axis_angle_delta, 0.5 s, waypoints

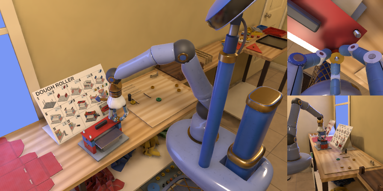R 372 311 128, 0 0 -100, 21 -98 0, 18, tips 0 -16 146, 19 5 145, -13 8 145. Base. Camera -395 796 909, 62 -53 -58, -66 -75 -1

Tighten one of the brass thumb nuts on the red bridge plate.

position: 0.3 0.0 0.0; rotation: 0.01 0.00 -1.00 39.1; gripper: 0.3; thumb: 0.0 1.6 -0.8; index: -2.8 0.0 -1.3; middle: 1.6 -1.8 -1.3
base: 0.0 0.0 0.0
